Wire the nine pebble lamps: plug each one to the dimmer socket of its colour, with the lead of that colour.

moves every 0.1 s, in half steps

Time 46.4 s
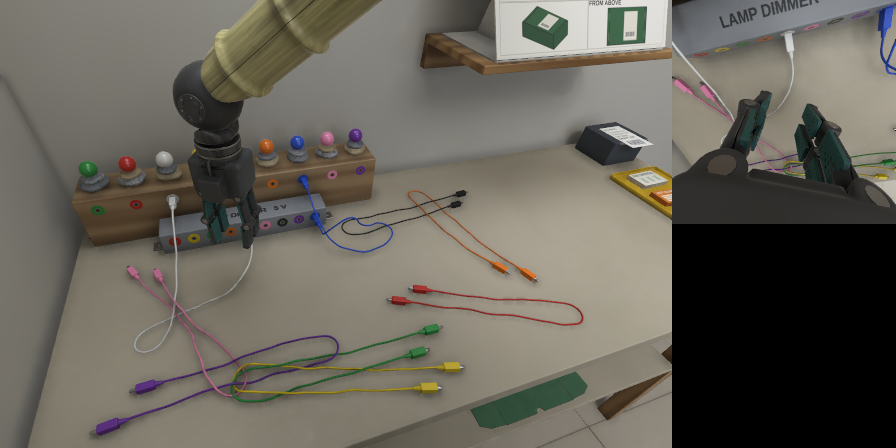C542 R463606366499600501597501477046e552478334

R611510444499552498500e551438468
R610510442499552498504e545438463
R610512442499552498500e537440457
R611512444499552498505e532444453
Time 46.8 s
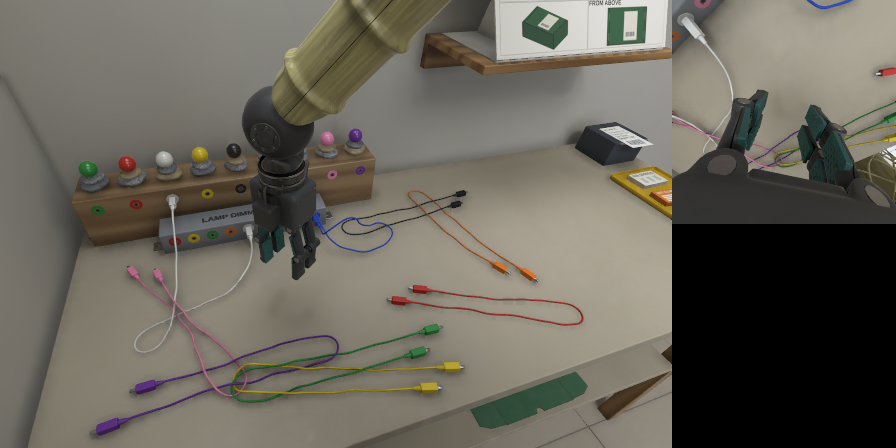C542 R487609354499600501581501442055e562464326

R611510444499552498500e527446452
R611510444499552498504
R609510444499552498500
R608510443499552498504e510456449
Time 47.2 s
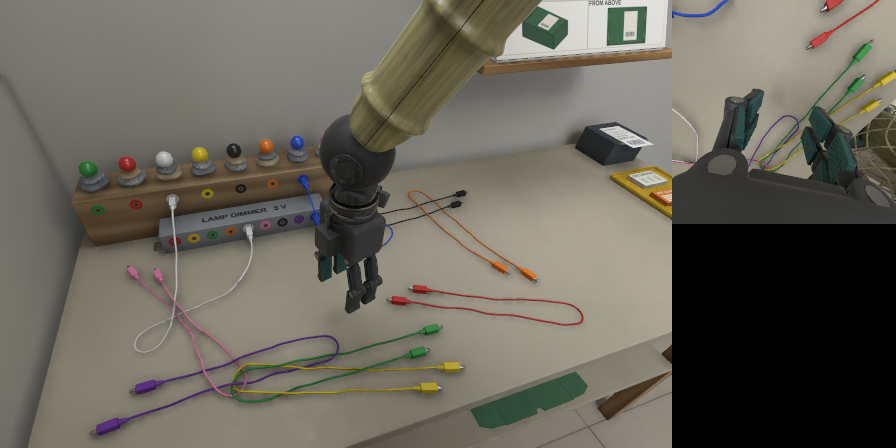C542 R510611342499600501553501415064e567453315

R608510443499552498500e511460453
R609510444499552498504
R605510448499550498500
R596510450499544498500
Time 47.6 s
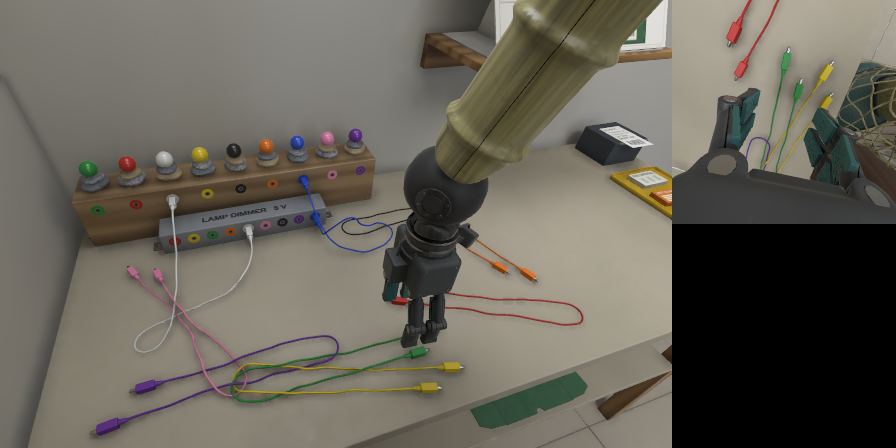C542 R533613331499600500518500402070e568445305

R574508461499534498500
R551506474499524498500e505492488
R524502489499512498500e505496494
R507500496499504498503
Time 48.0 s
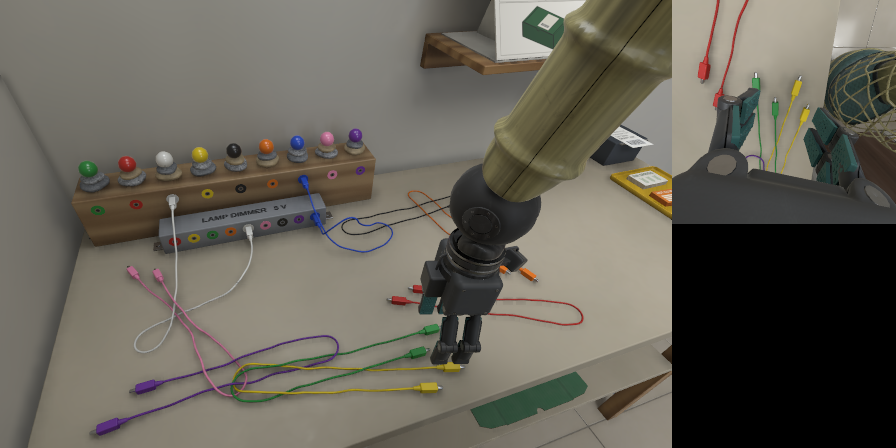C542 R543615326500600500503500400071e569443301

hold
hold
hold
hold
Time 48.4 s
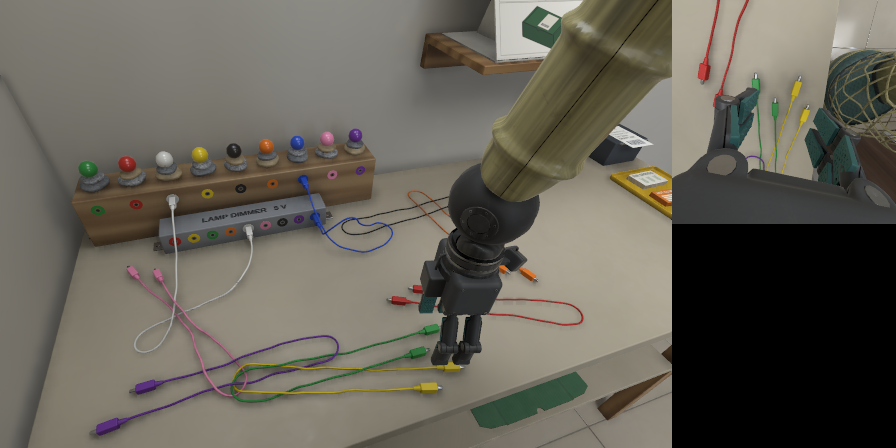C542 R543615326500600500503500400073e569443301

R502516493500498500460
R504536486500498500460
R507558481500498500460
R509568481500498500470
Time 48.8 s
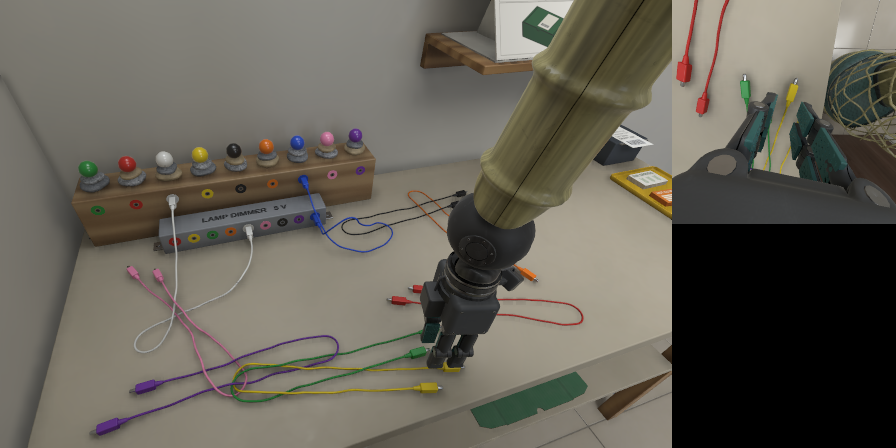C542 R544624323500600500505500400026e561447305

R508562485
R505544494
R501522498
hold
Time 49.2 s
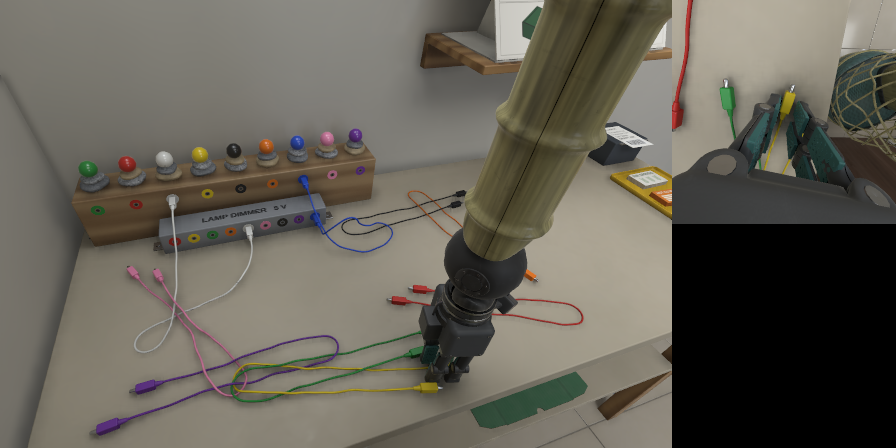C542 R545632322500600500505500400020e550455312

hold
R500498500500500500480
hold
hold
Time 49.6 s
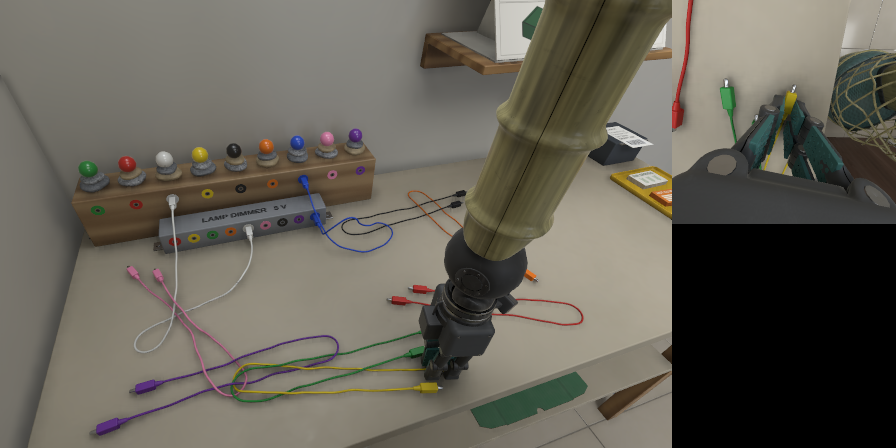C542 R545632322500600500505500400011e550455312

hold
hold
hold
R498478499
R494456502500498500500
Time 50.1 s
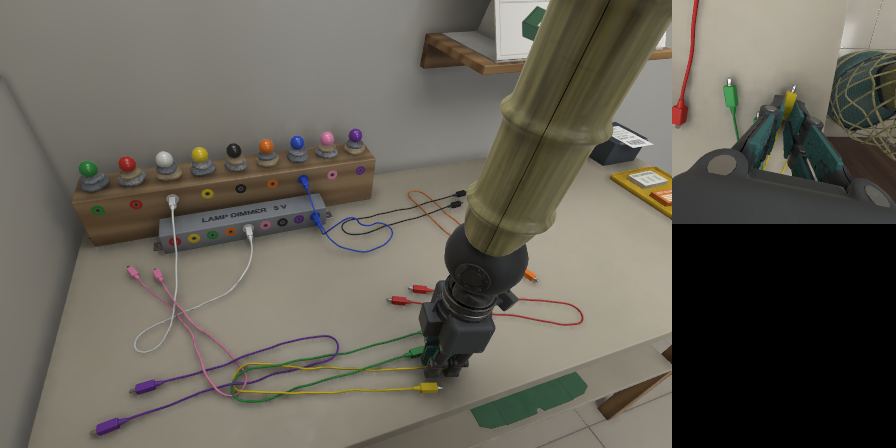C542 R544629322500600500505500400011e552453310

R470434513500486500500e564454464
R440430529500470500500
R409450544500456500500
R390478552500448500500e521518529
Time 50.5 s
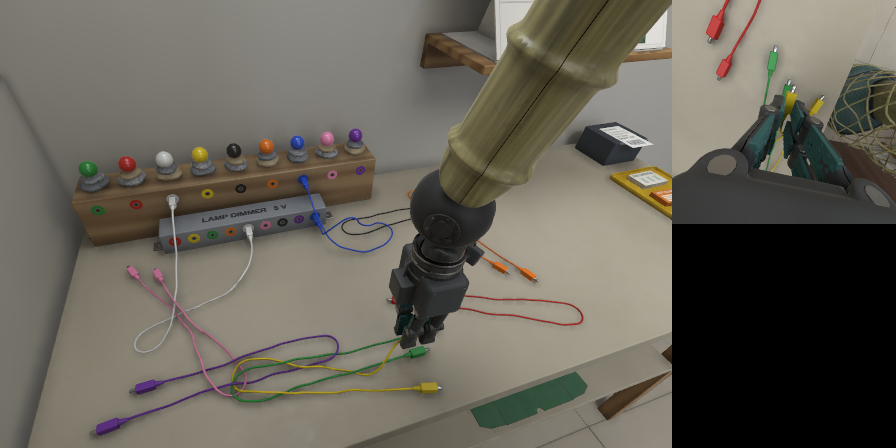C542 R530617329501600500529500404011e563446305

R381490556498442501500e510534547
R382492558499442502500e506542555
R383492556501444502500e500548556
R381492555501442502500
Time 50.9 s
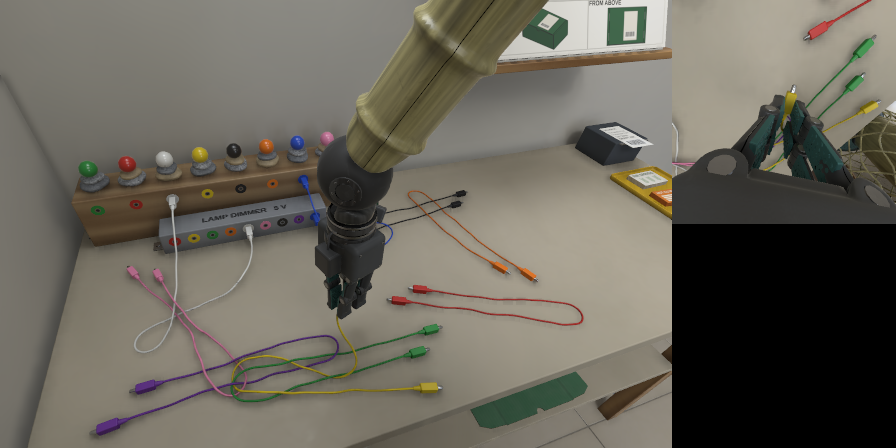C542 R505615341501600500566499425011e564455316

R379492555501442502500
R381492556499442502500e483560555
R383492556501444502500e481566556
R383492556501444502500
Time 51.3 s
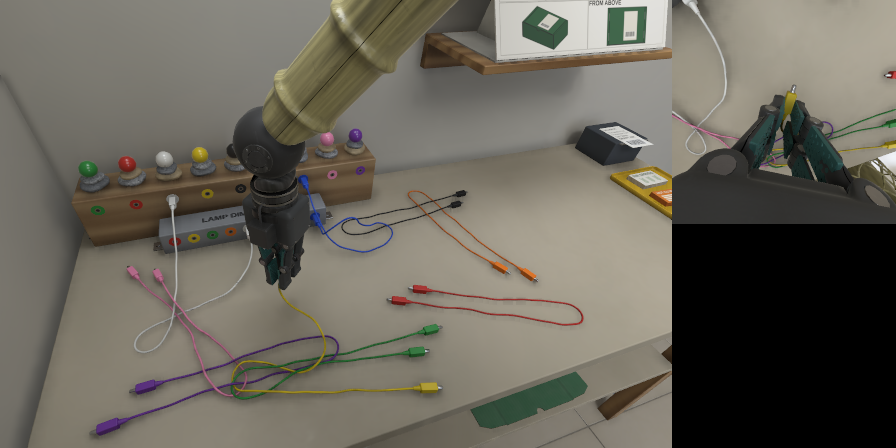C542 R479613353501600500591499460011e560468328

R383492554501444502500
R383492554501442502500e453568539
R383492554501442502500e450572536
R385496555501442502500e442574528
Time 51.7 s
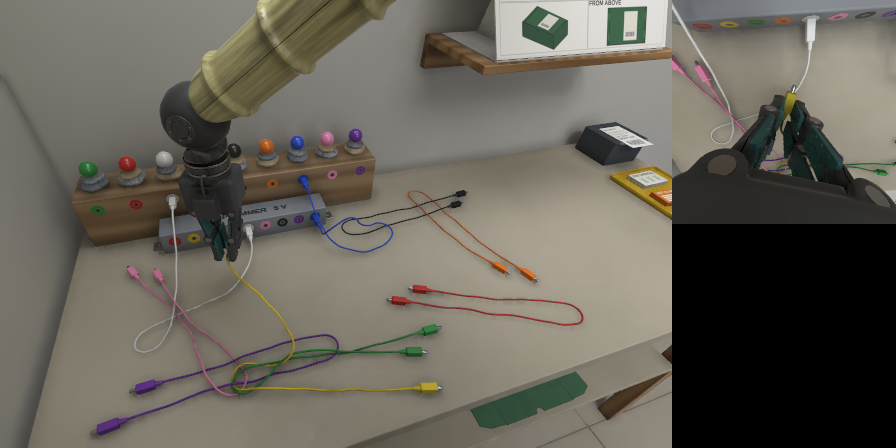C542 R454610365501600500600499502011e549483336

R388504552501446502500e433574520
R401516544501452502500e434574516
R435540528501470504500
R472562512501488504500
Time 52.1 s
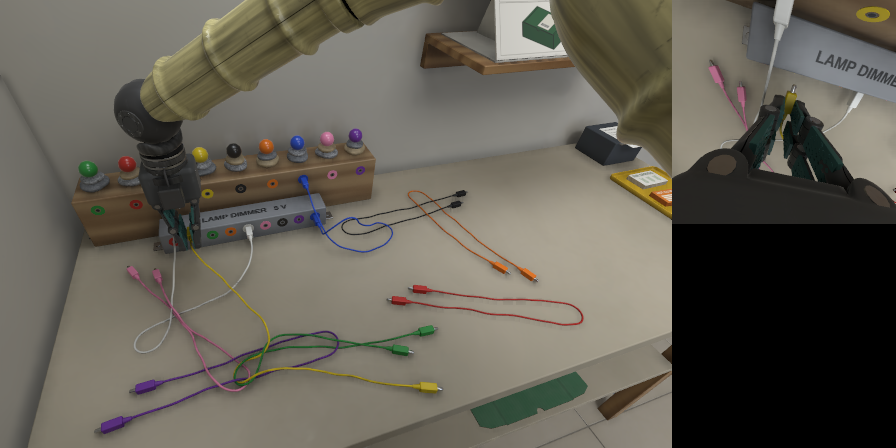C542 R437616373501600500595500530011e536498340

R495564504501496502500
R500552500
R499530498
hold
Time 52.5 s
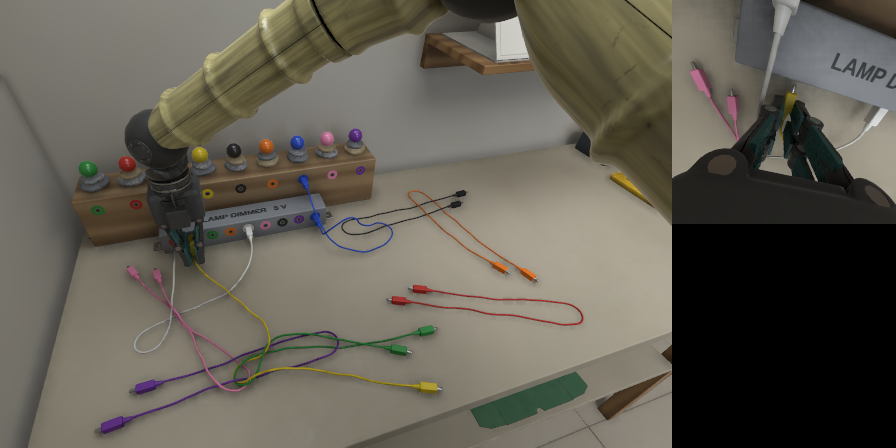C542 R436625374500600500595500531011e532504341

hold
hold
R501498502
R500498506
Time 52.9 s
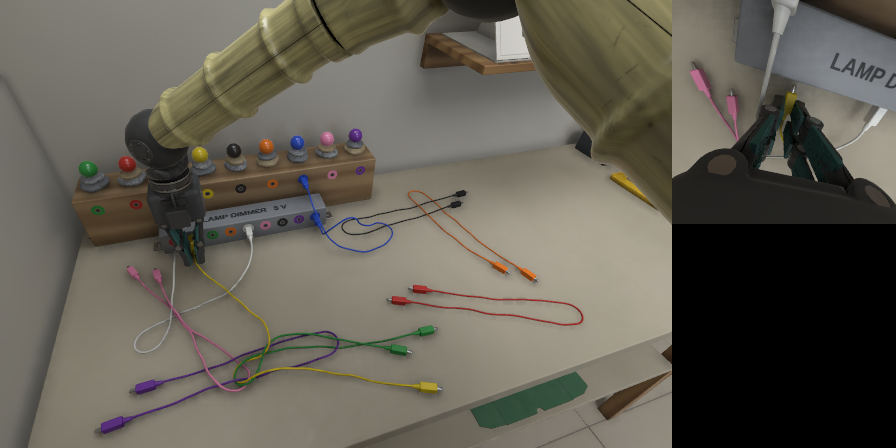C542 R437625374500600500595500531011e532504341

R498498509
R496500514
R493500517502500501500e499510504
R493500519504500501500
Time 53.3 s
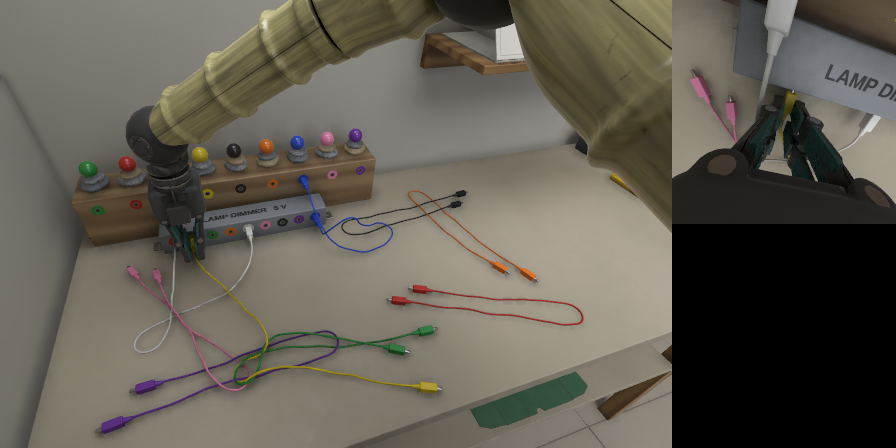C542 R436625377500600500595500531011e532505341

R493500519
R493500519
R494500516
hold
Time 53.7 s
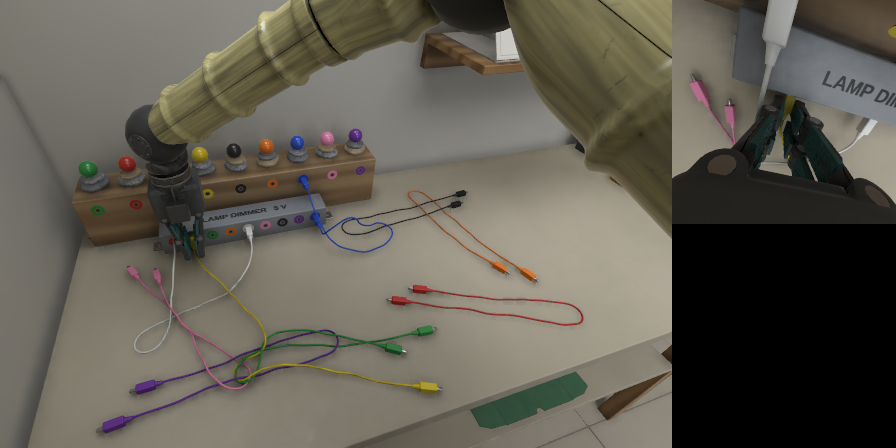C542 R436625378501600500595499531011e531506341

hold
R498500507
R500500500502500501511
hold
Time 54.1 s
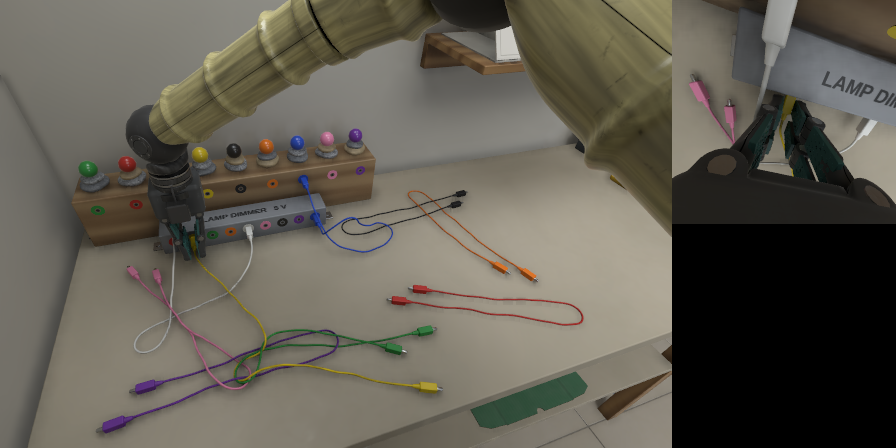C542 R436625378500600501595500531021e532506341

hold
R499498498
R499494498
R501478496
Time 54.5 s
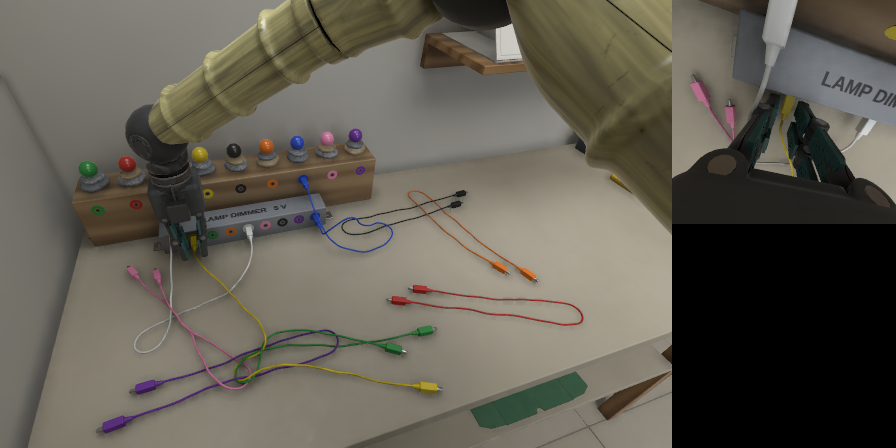C542 R436624378500600501595500531022e532505341

R503458495
R503430491e524464495
R513416481498502501503
R544436460498516501500
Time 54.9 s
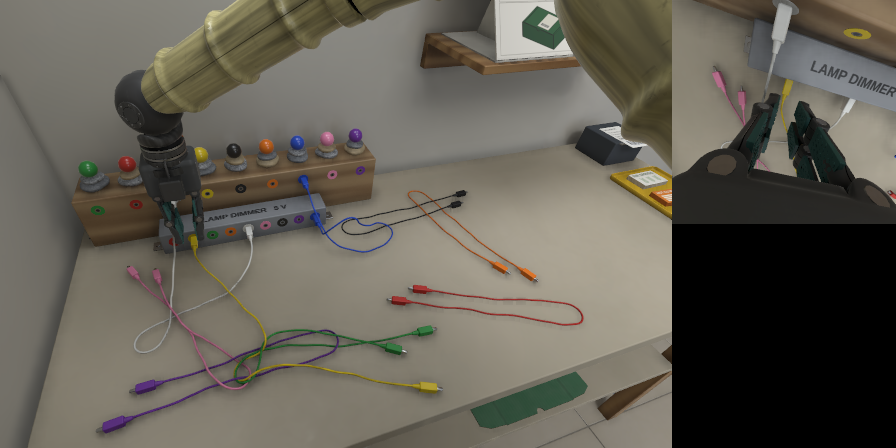C542 R438610375499600501596501529025e537497340

R577466437498532499509
R598490429499550498500e565424479
R605502433499562498506e561428473
R609510438499568498500e553428467
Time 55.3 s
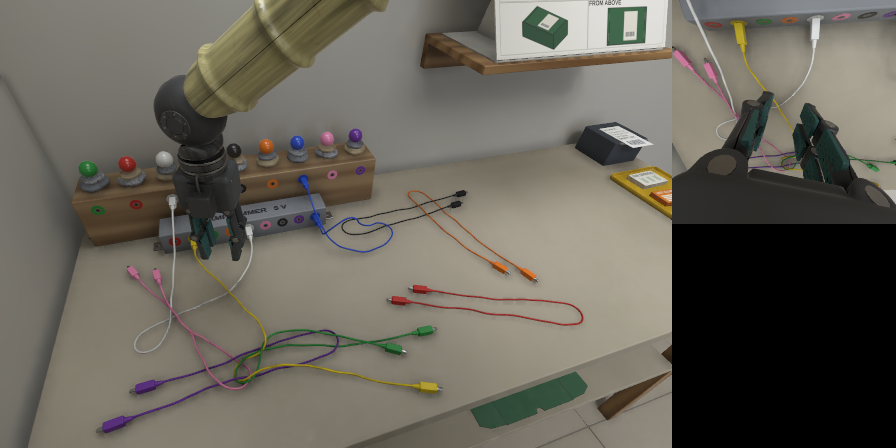C542 R459609360500600501600500491038e550481335

R609508438499570498506e544426460
R610506436499570498500e536426454
R610508436499570498506e528430448
R611508438500570500500
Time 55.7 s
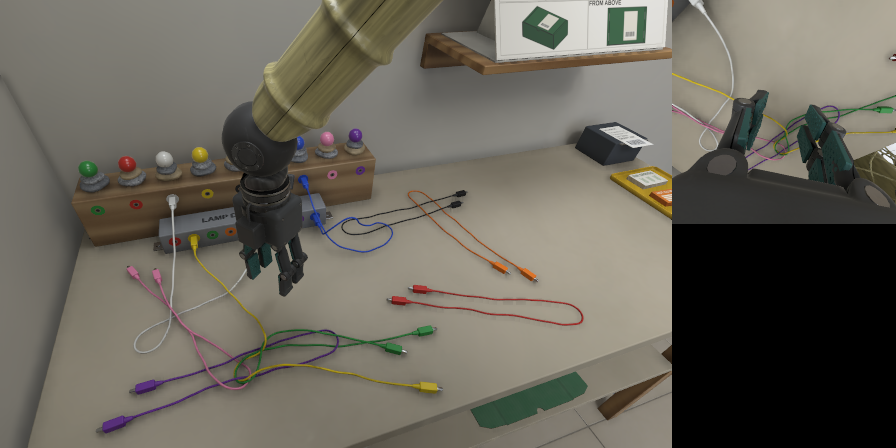C542 R482610347499600501582501443051e558465325

R611510438498570499506
R610508436498568499500e506440438
R610508436499570498506e499444435
R611506438499570498500e493448435
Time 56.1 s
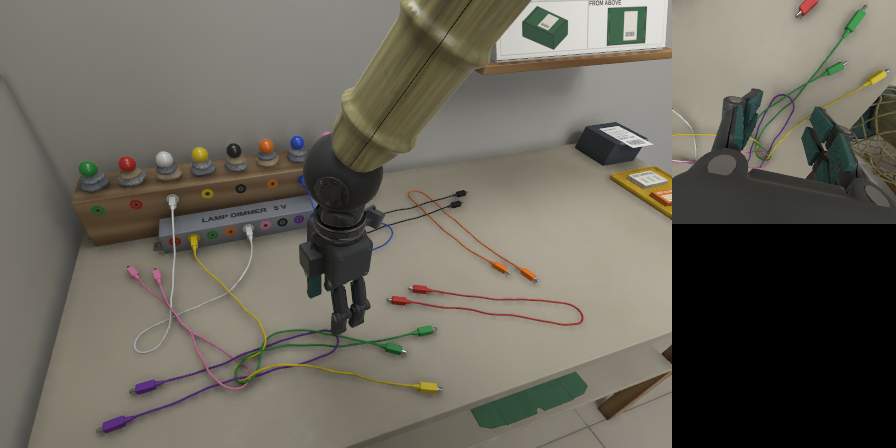C542 R506612334499600500543501410063e560452311

R609508438499568498506e490456438
R605508439499566498500e489464443
R600508443499564498500e480470446
R575504457499548498500e479478458
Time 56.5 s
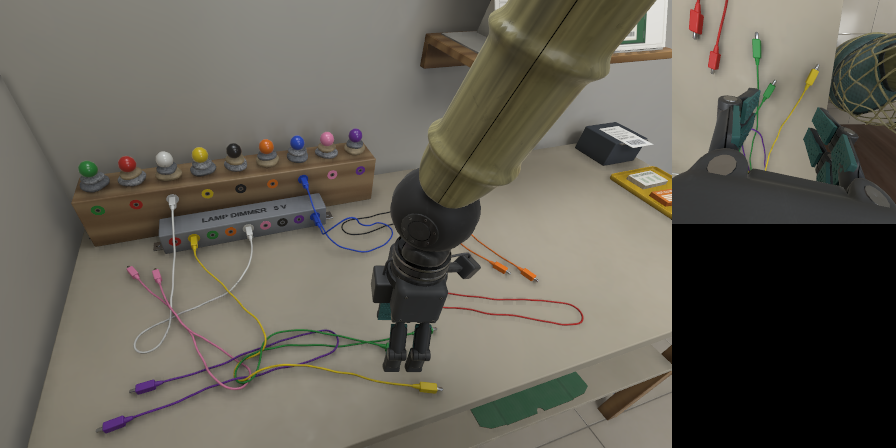C542 R528614321499600500496500400070e558443299

R550504471499532498500
R525502486499516498500
R508500498499504498503
R500500500
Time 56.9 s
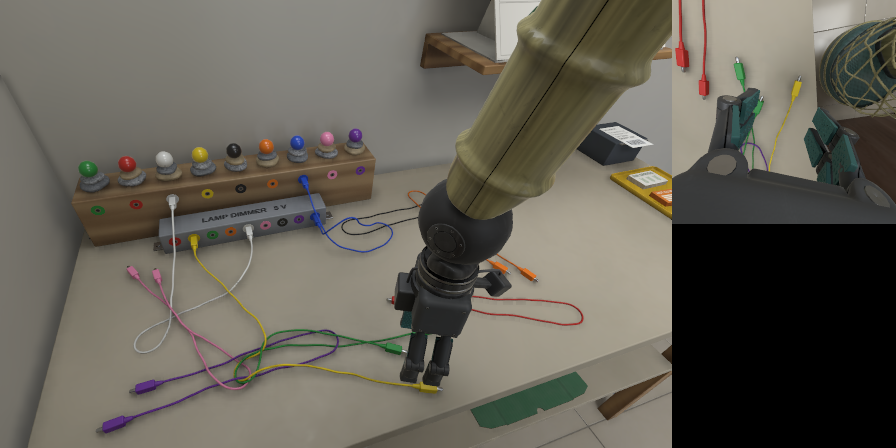C542 R533614319499600500486500401073e557441295

hold
hold
hold
R502516493500498500460
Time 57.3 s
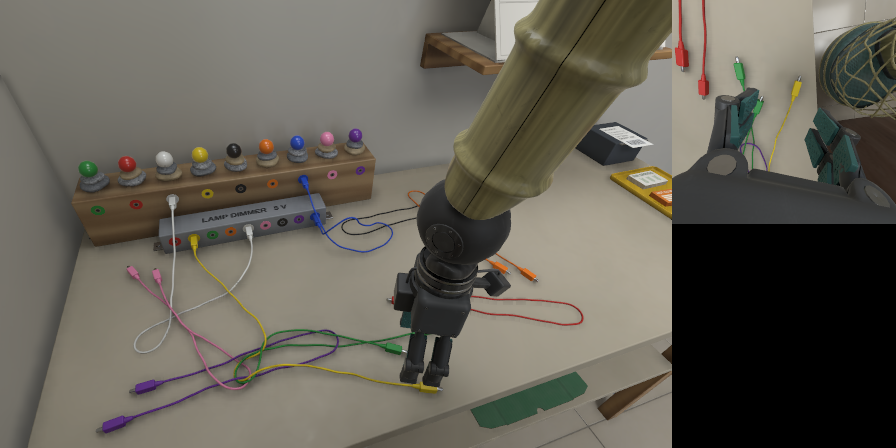C542 R533615319500600500486500401073e556442296

R502536487500498500460
R503558482500496500460
R505568482500494500467
R504562486
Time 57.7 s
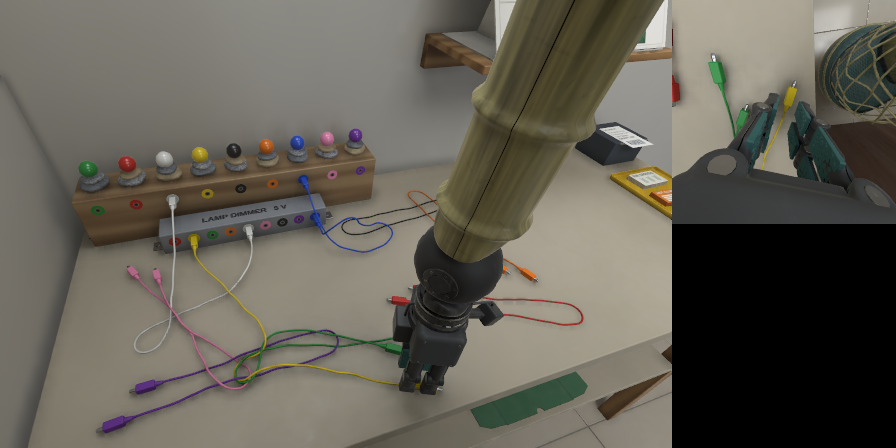C542 R534628315500600500490500401024e545449302

R502544493
R499522498
hold
hold
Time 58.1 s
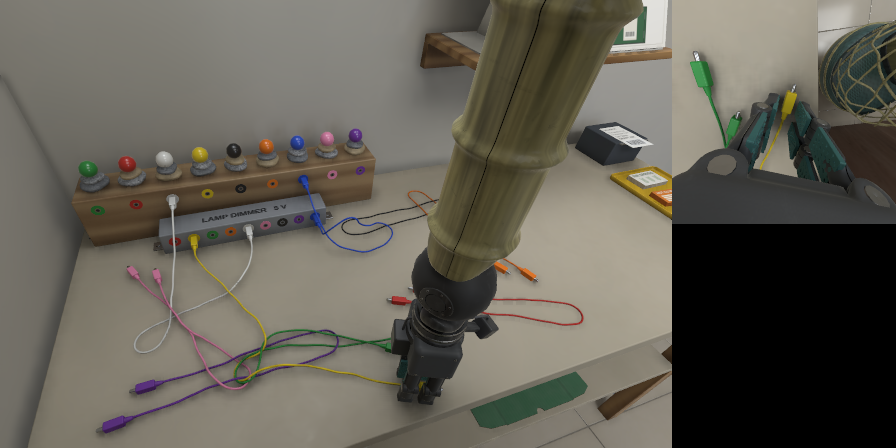C542 R534632315500600500490500401024e539455306

R500498500500500500476
hold
hold
hold
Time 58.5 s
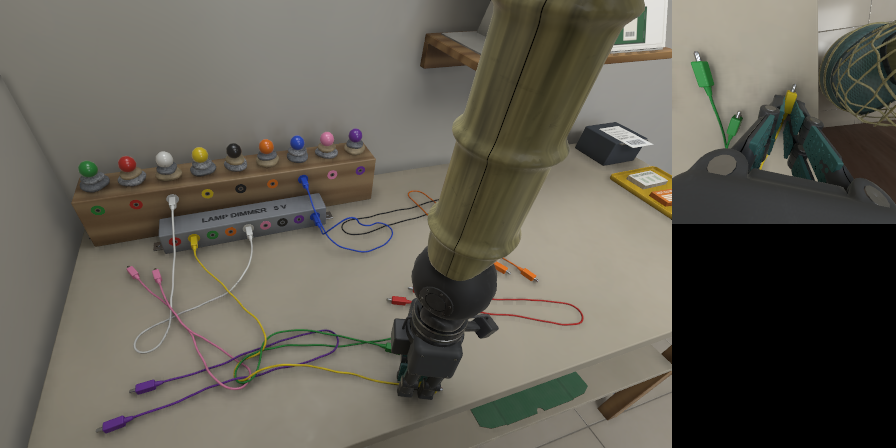C542 R534632315500600500490500401011e540455306

hold
hold
R500480500
R495456504500498500500
R476434518500484500500
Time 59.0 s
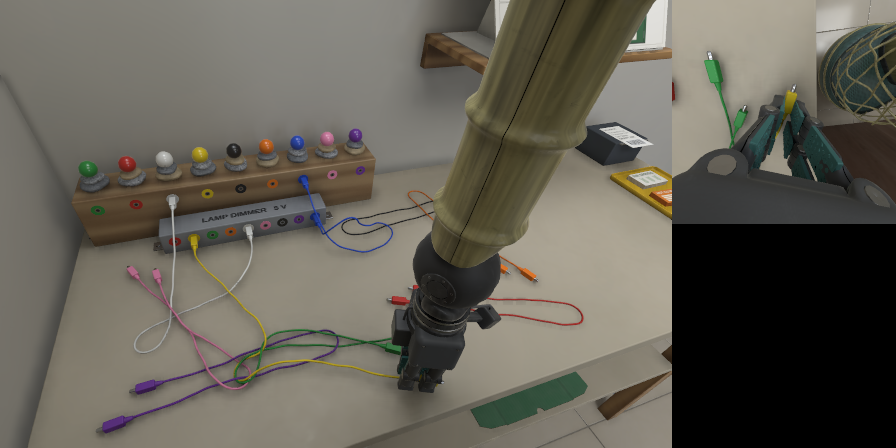C542 R533626316500600500491500400011e543451303

R452428535500468500500e563456467
R425446558500454500500e553482497
R407472574500444500500e535512533
R401486580500438500500e524530553
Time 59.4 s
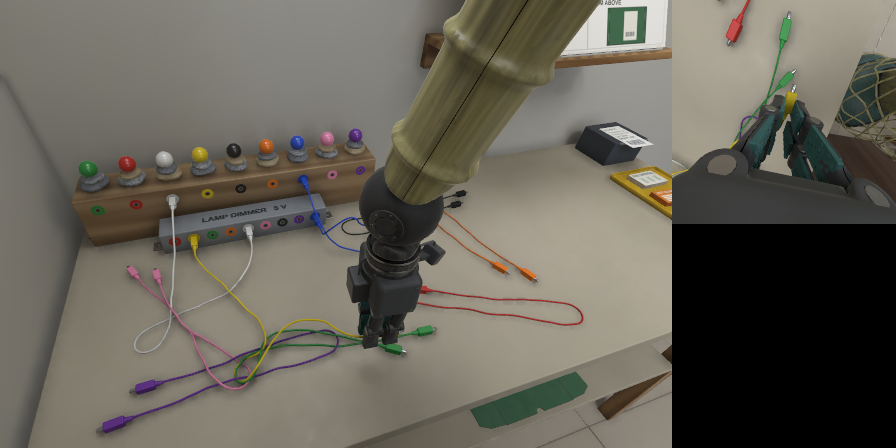C542 R516616329500600500528500404011e554446302

R399486580500436500500e522538560
R400486576501436502500e521544565
R400486576501436502500e518552566
R402488577501438502500e511556566
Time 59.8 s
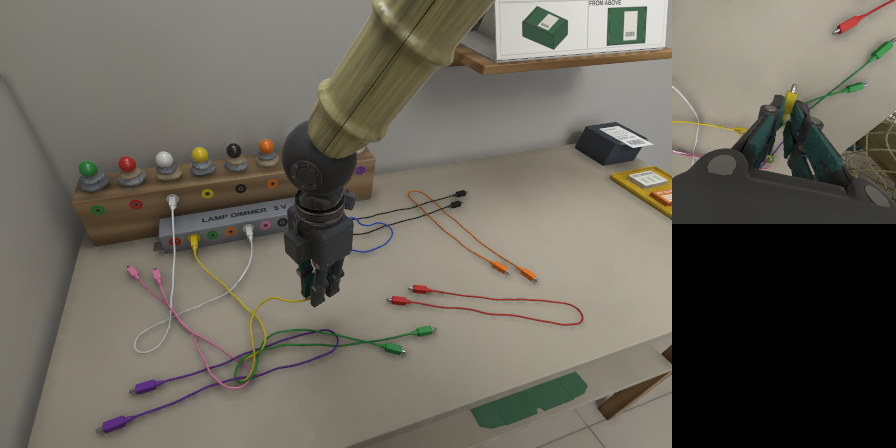C542 R495612345501600500569499427011e558456316

R400486578501438502500e505562565
R400486578501438502500e496566564
R400486576501436502500e488570558
R398486577501436502500e478572552
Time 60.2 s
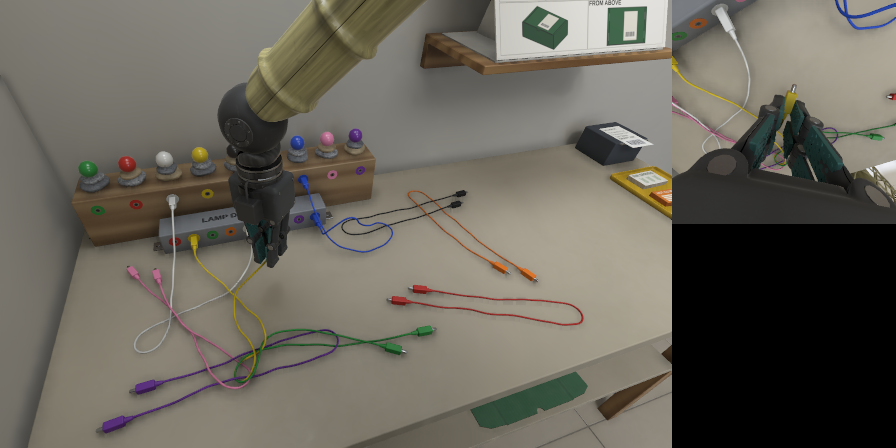C542 R474609362501600500594499467011e558470329

R400488576501438502500e468574547
R400488576501438502500e460574539
R402488575501438502500e452574533
R405496574501442502500e446576529
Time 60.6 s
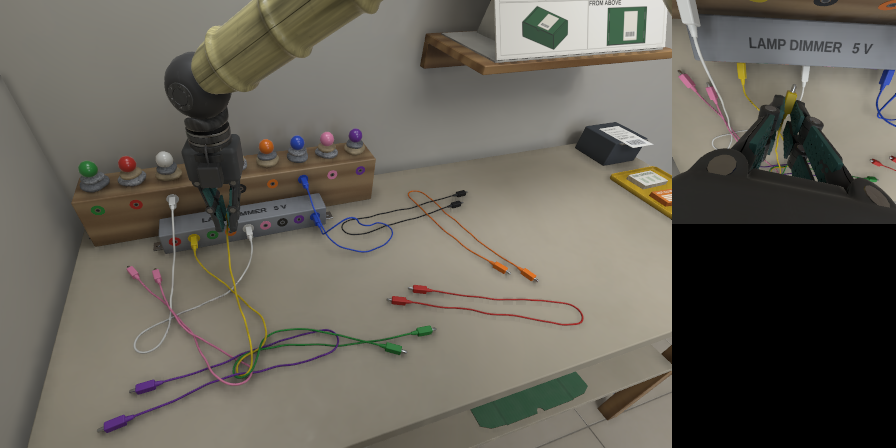C542 R452606379501600500599499512011e549486338

R417506571501450502500e442576524
R445520554501470502500e455562516
R471526536502488501500
R490520516
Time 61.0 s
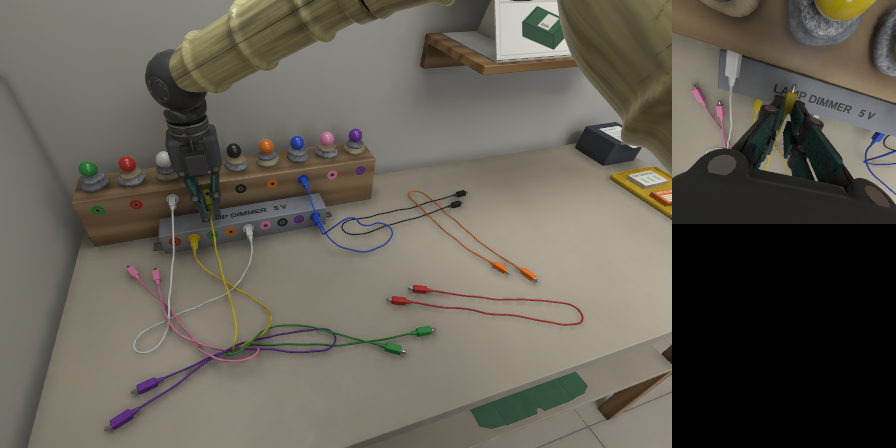C542 R443610390501600500595499530011e540500342

hold
hold
hold
R499500498
hold
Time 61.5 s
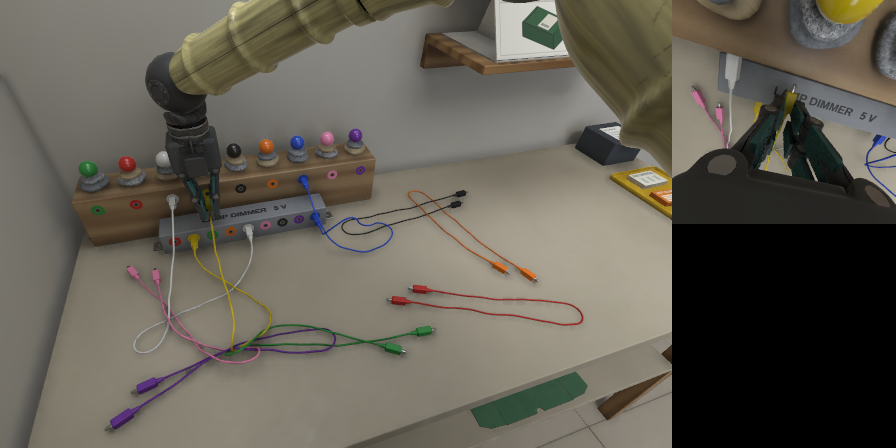C542 R442610390500600500595500530011e539500342

R497500503
R495500510
R494500514
R493498517
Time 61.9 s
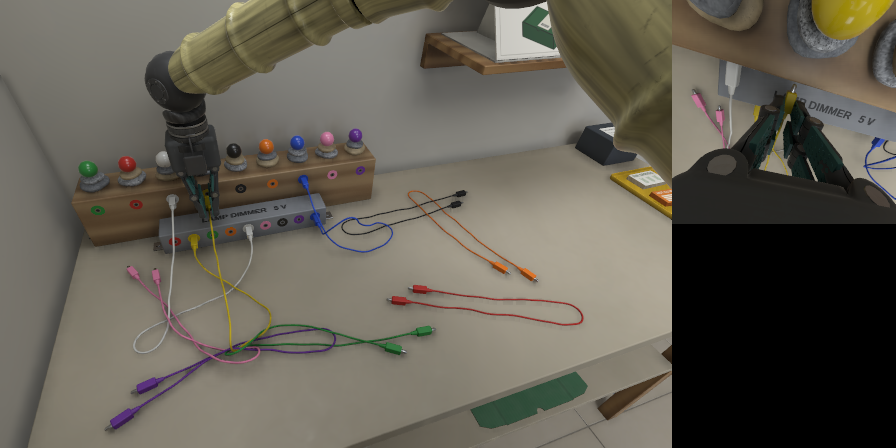C542 R442610392500600500595500530011e538502342

R493498517
R493498517502500501500
R492500521
R493502519
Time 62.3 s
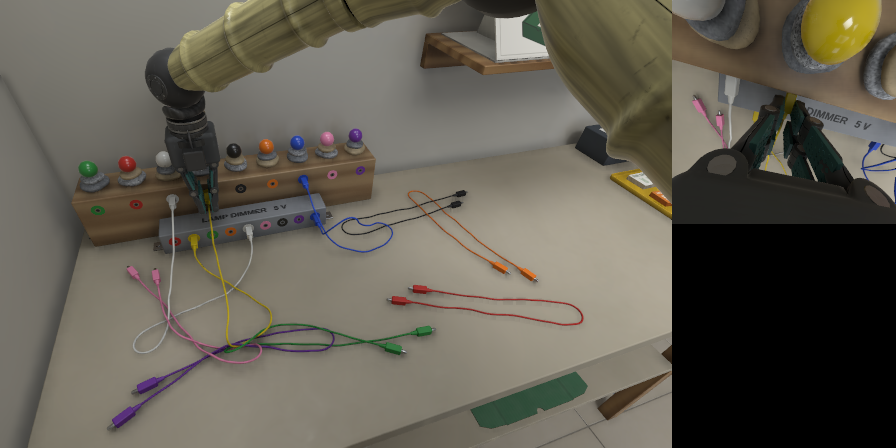C542 R441610395500600500595500530011e536503342

R494502516
hold
hold
R496502507
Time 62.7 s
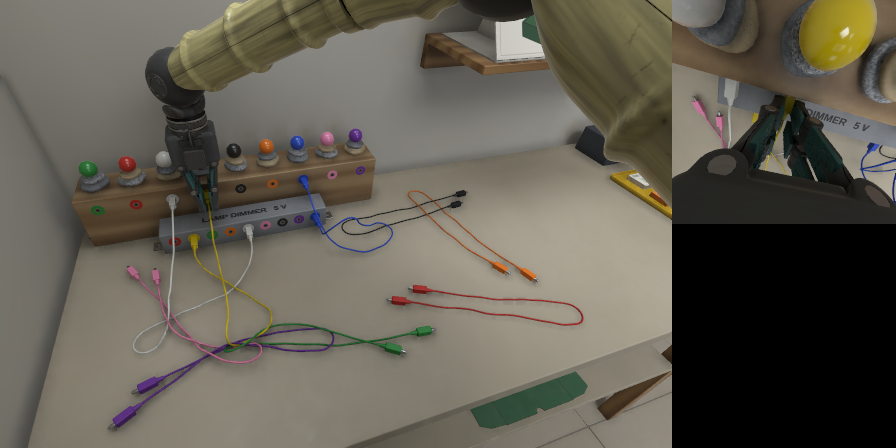C542 R441610395501600500595499530011e536504342

R498502501503498503517
hold
R499500498
R499498498502500499500
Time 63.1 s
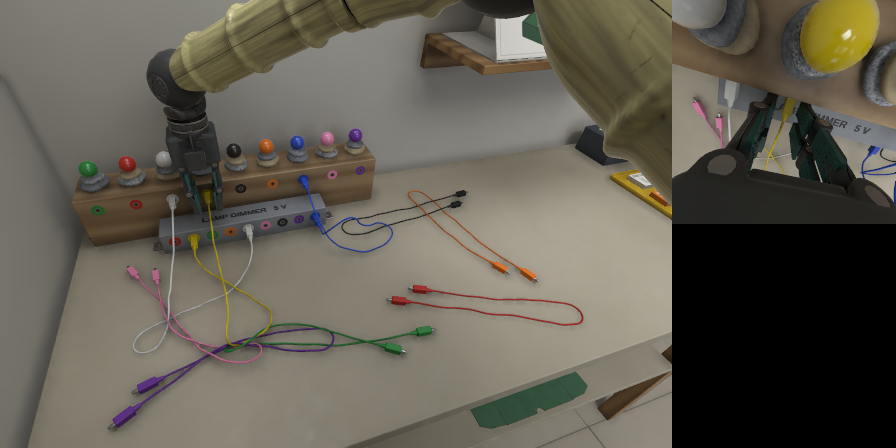C542 R440610395499600501595500531028e537503343

R501494496
R500480494
R504464484498498501500e516480497
R507460448498490499503e527464494
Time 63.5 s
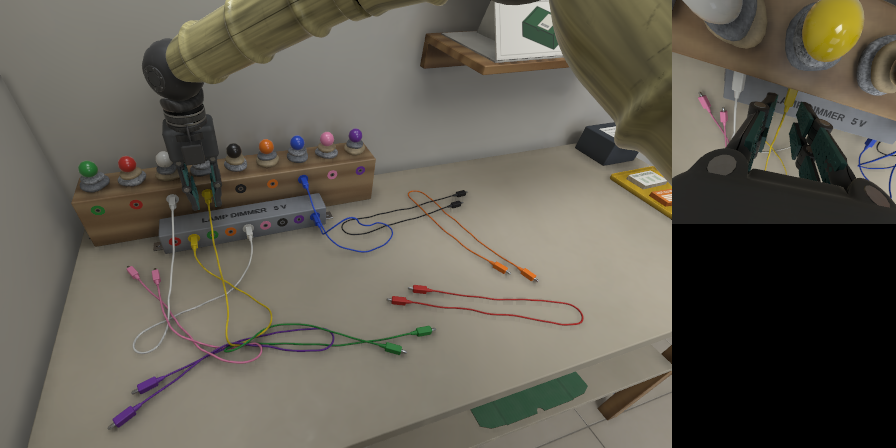C542 R441606393500600500595500532028e538500342

R509470412498478499510e530452489
R506490388500456500500e528456489
R503512378500436500508e523472493
R502522374498428499500e515484495
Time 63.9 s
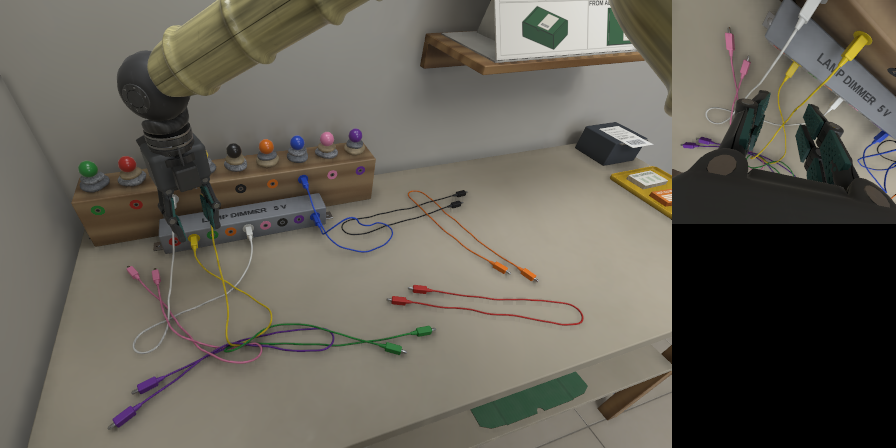C542 R442605368500600501577500564047e544492340

R501520377498426499507e510490497
R500520375498426499500e506492498
R500518375498426501508e499496498
R500520375498426501500e493498496
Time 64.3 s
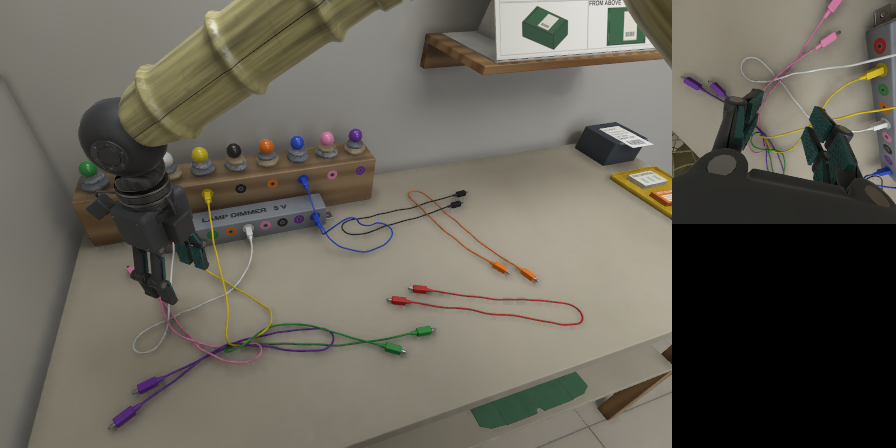C542 R443609342500600501532500595062e545489339

R501522379498428501507e486502496
R501520379498430501500e482504495
R502518389500434500500e477506494
R501514412500448500503
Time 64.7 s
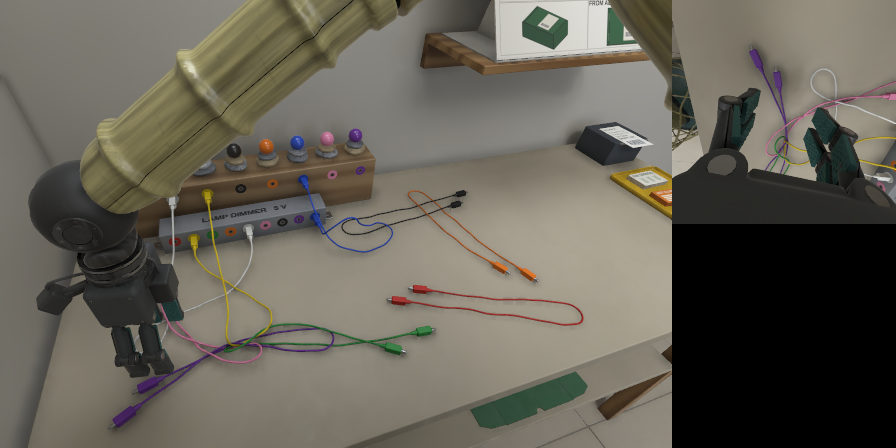C542 R443614317500600501481499598072e541489337

R499510442498466499500
R500506471498484499500
hold
R500498500
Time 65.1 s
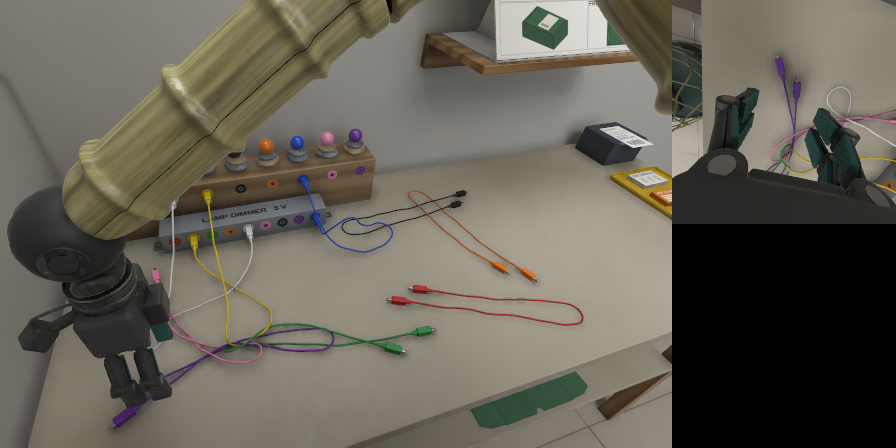C542 R443615312500600500471500596072e539489336

hold
R498502501500498500460
R495514506500488500460
R491532513500476500460
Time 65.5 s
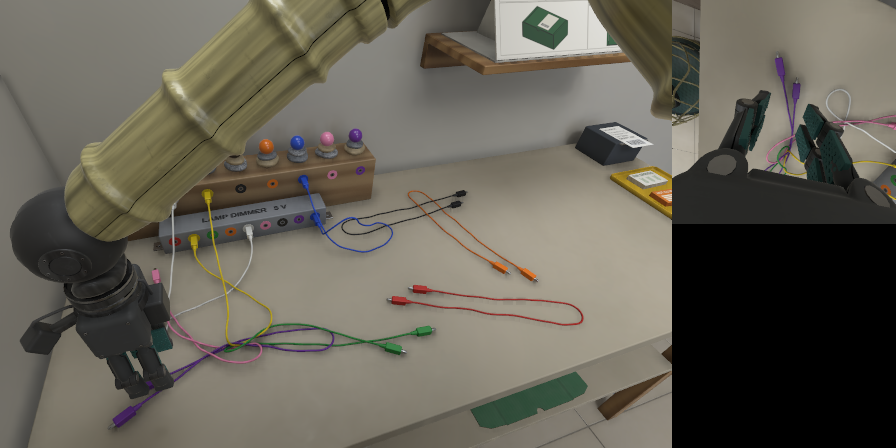C542 R442617312500600500465500594034e538491337

R487554520500464500477e485550521
R485566521500460500500e482560522
R490560516500474500500
R497544505
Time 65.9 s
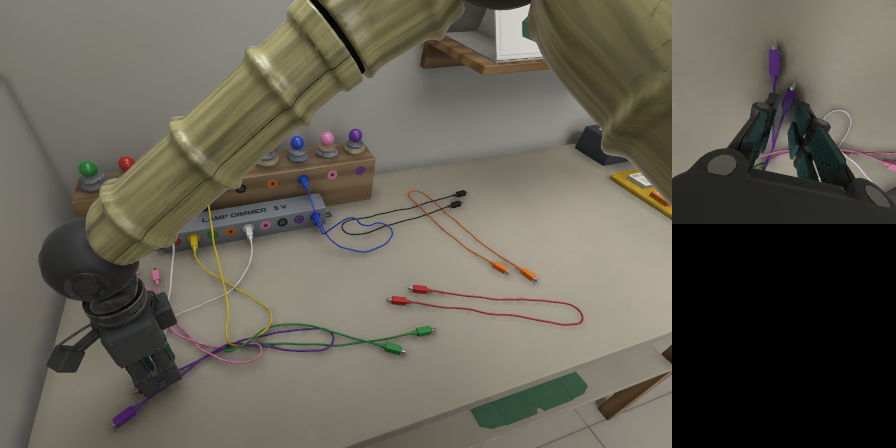C542 R440629316501600500445500584024e534501341

R499522498
R499506498501500502476
R500500500
hold
